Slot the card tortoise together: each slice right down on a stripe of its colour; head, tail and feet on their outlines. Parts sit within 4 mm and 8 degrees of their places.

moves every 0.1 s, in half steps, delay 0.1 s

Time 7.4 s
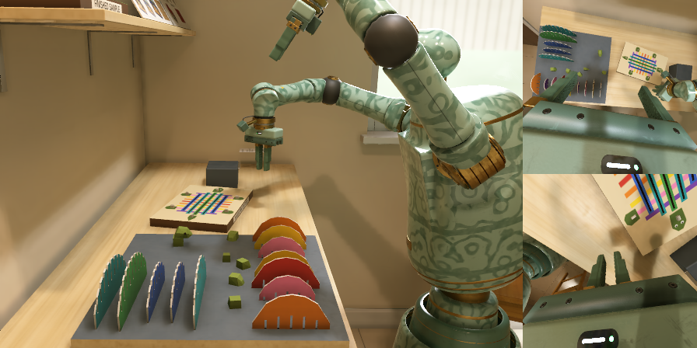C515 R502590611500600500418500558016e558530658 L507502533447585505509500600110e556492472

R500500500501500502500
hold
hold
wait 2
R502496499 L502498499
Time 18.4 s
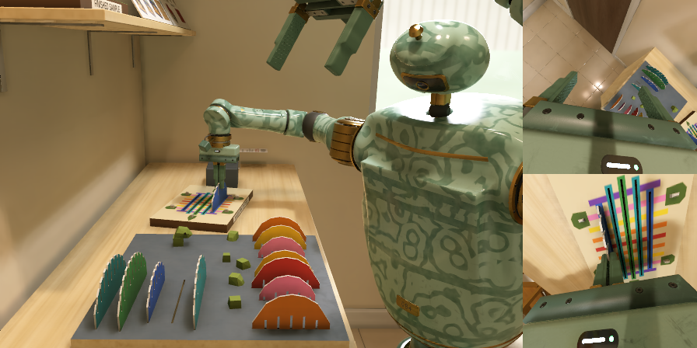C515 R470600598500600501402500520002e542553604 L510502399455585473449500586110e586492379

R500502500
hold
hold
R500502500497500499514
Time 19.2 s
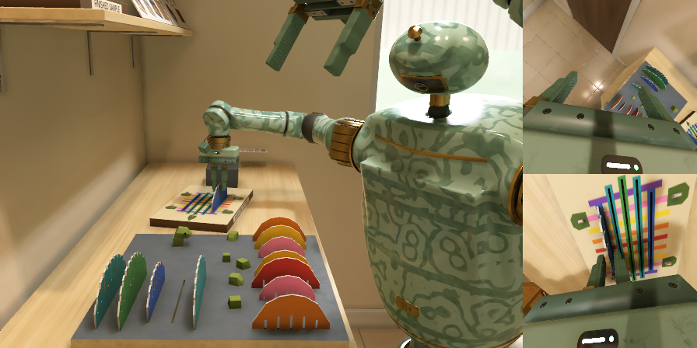C515 R469601597501600500402501519016e542553604 L510502399455585473449500586110e586492379

R500480500
R500464496
R497458471
R494460442500498500500
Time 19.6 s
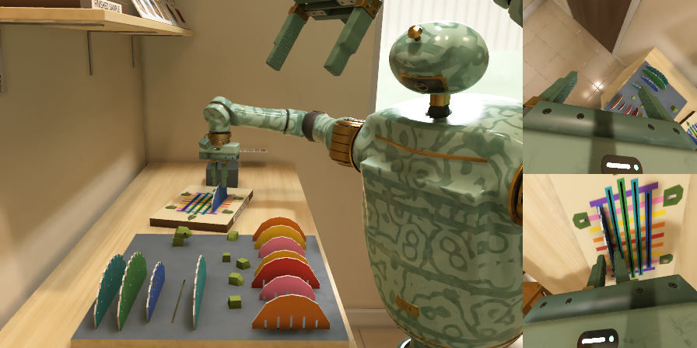C515 R469597597500600500402500519016e542552604 L510502399455585472449500586110e586492379

R488476416500496500500e467502494
R486492400500496500500e455508490
R485500392500494500500e450506488
R487500391e443498482
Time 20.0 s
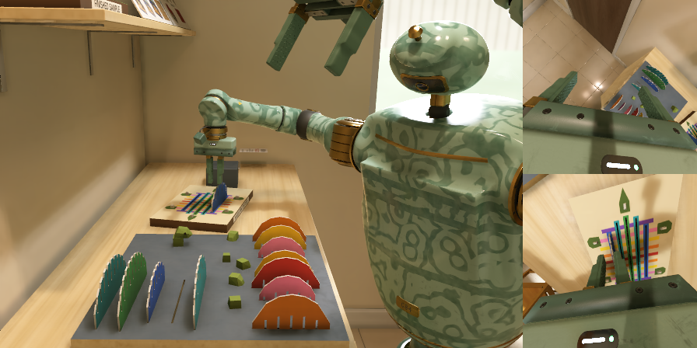C515 R467591580500600501401500517016e535551603 L510502399455585472449500586110e586492379

R487502393497496499500e441500481
R485502392497494499500
R485498392498494501500
R487500393500496500500
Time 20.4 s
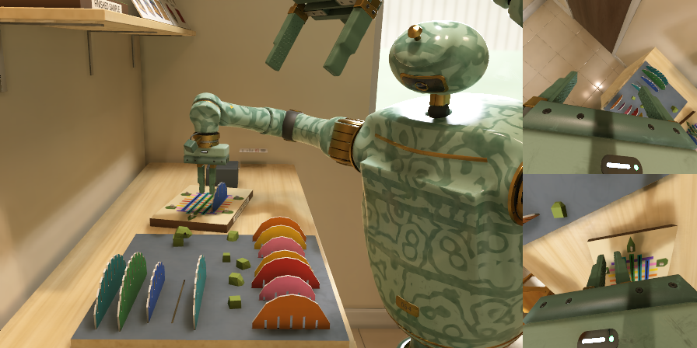C515 R464592556500600501401500513016e522551599 L510502399455585473449500586110e586492379

R487500393500496500500
R485502392498494501500
R485500392
R485500394498496501500
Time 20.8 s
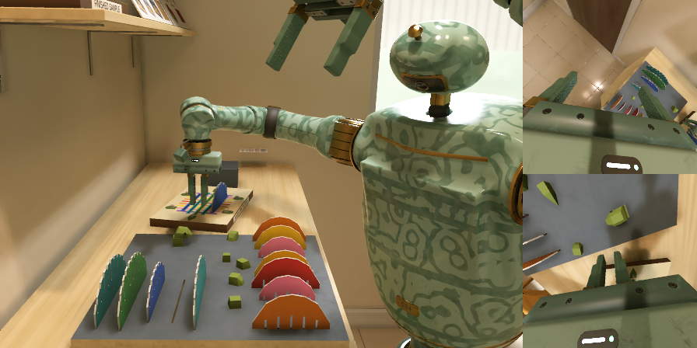C515 R461592533500600501400500510016e506547589 L510502399455585472449500586110e586492379

R485500394498494501500
R485500392498494501500
R485500392498496501500
R485500392498496501500
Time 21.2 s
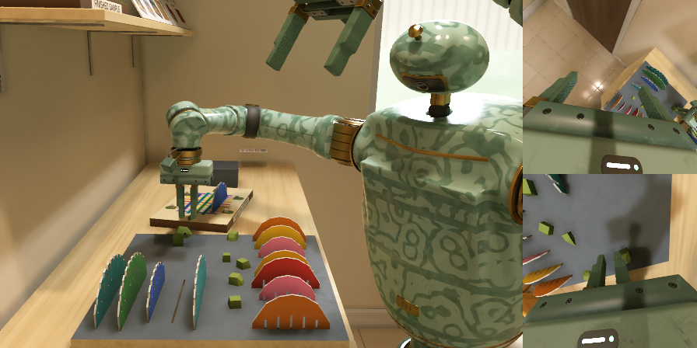C515 R458592509500600501400500506016e491545574 L510502399455585472449500586110e586492379

R483500393498494501500
R483500393
R485500392498496501500
R485500394498494501500
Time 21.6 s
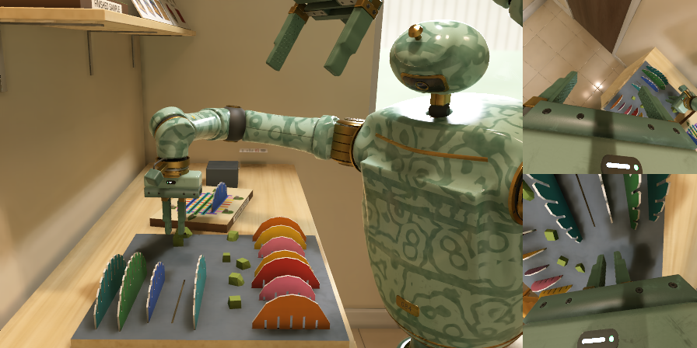C515 R455593486501600501400501503016e481544554 L510502399455585472449500586110e586492379

R485500398
R486500406499496503500
R489504429
R491506452498498501500
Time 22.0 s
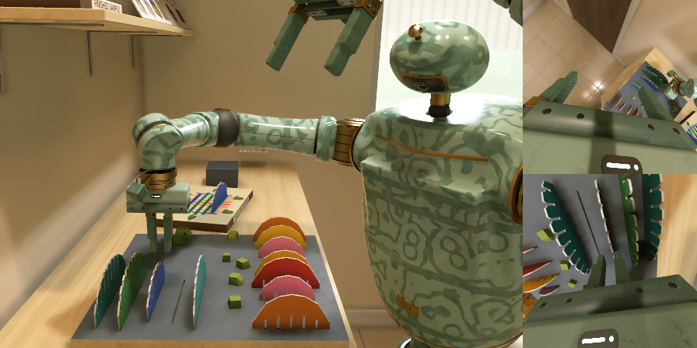C515 R452593464500600501400500499016e476543533 L510502399455585472449500586110e586492379

R495504476
hold
hold
R501500502
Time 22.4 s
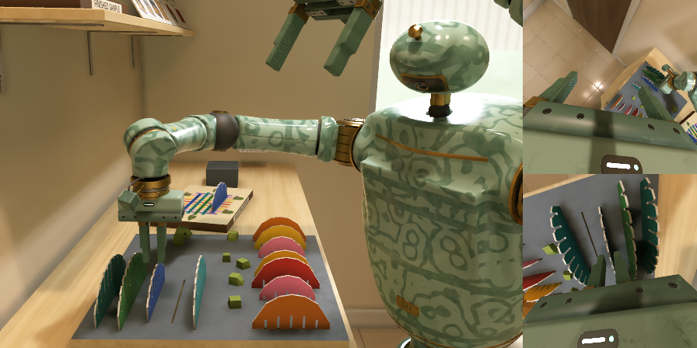C515 R451594457500600500400500499016e476543526 L510502399455585473449500586110e586492379

hold
hold
R503506501
R503514501
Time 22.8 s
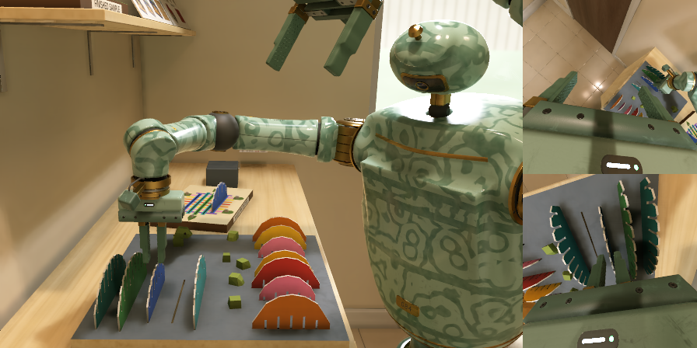C515 R451594457500600500400500499016e476543526 L510502399455585473449500586110e586492379

R503524501
R501530502
R501528502
R500520500501500502500
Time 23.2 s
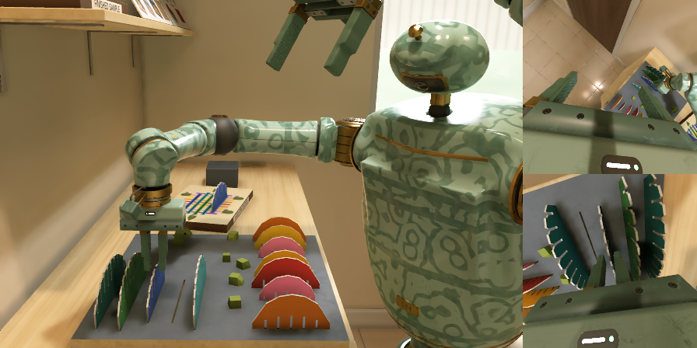C515 R452599457500600500400500499016e476546527 L510502399455585473449500586110e586492379

hold
hold
hold
R503500501500500500484
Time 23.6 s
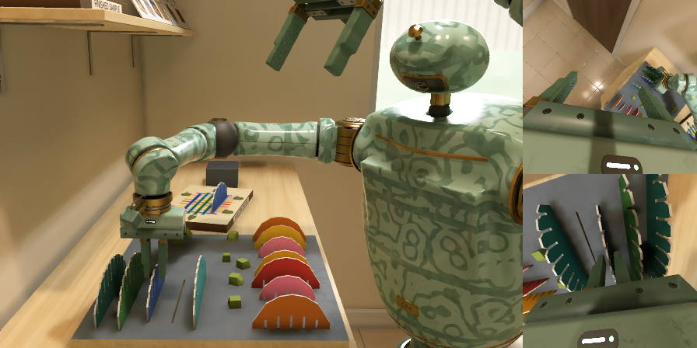C515 R451602457500600500400500499016e476548526 L510502399455585473449500586110e586492379

hold
hold
hold
R500490500
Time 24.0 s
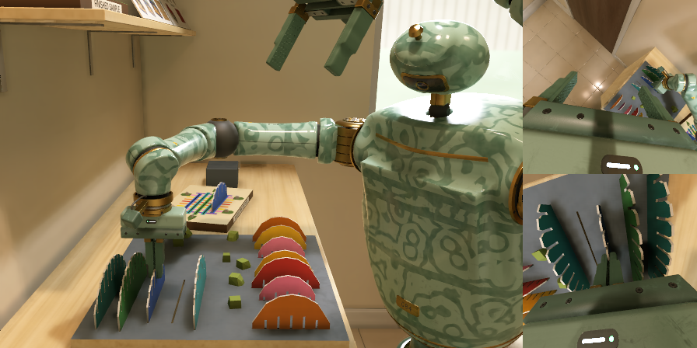C515 R452602457500600500400500499002e476548527 L510502399455585473449500586110e586492379

R500472500
R501450508
R501430523
R500428549
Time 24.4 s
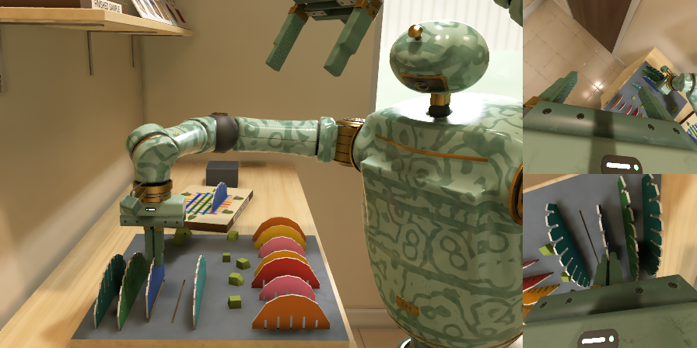C515 R452595458499600500400499499002e476544527 L510502399455585473449500586110e586492379

R501444577502502499500
R500464597502504499500
R499480606502506499500
R501492610
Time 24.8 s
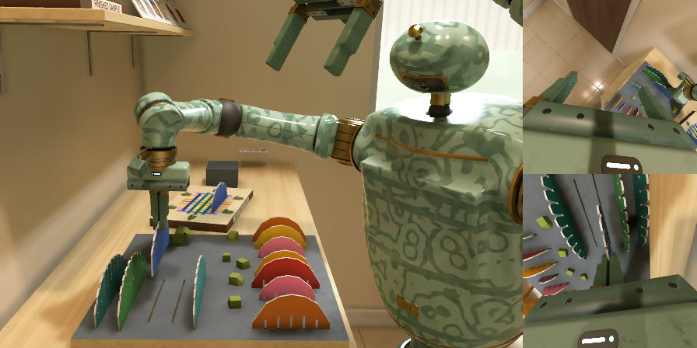C515 R451584476499600501400499501002e478538541 L510502399455585473449500586110e586492379

R500498608502504499500
R499500610504506499500
R499502610504506499500
R501502610502504499500
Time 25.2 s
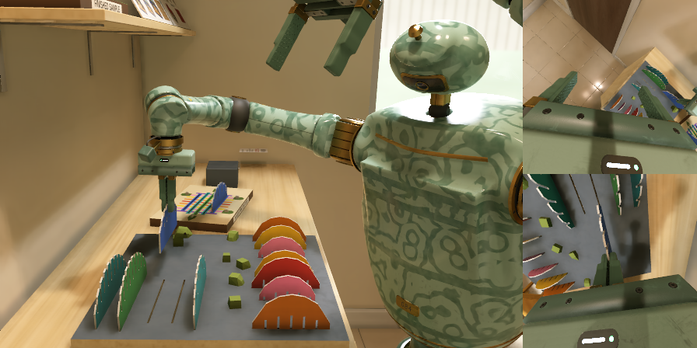C515 R450583499499600502400499504002e484538560 L510502399455585473449500586110e586492379

R500502608502504499500
R498502608502506499500
R498502608504506499500
R498502608
